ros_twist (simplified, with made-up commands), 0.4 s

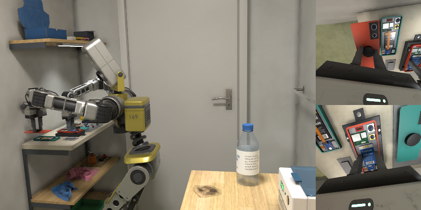R 409 -143 39, 0 0 -100, -4 -100 0, 35. L 518 46 86, 0 0 -100, -38 -93 0, 30. Base. Camera -480 1592 481, 18 -97 -16, -98 -18 -4

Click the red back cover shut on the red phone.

right_twist: {linear: {x: 0.002, y: 0.002, z: 0.001}, angular: {x: 0.00, y: 0.00, z: 0.00}}
right_gripper: {position: 0.050}
left_twist: {linear: {x: 0.000, y: 0.000, z: 0.000}, angular: {x: 0.00, y: 0.00, z: 0.00}}
left_gripper: {position: 0.020}
cmd_vel: {linear: {x: 0.000, y: 0.000}, angular: {z: 0.000}}
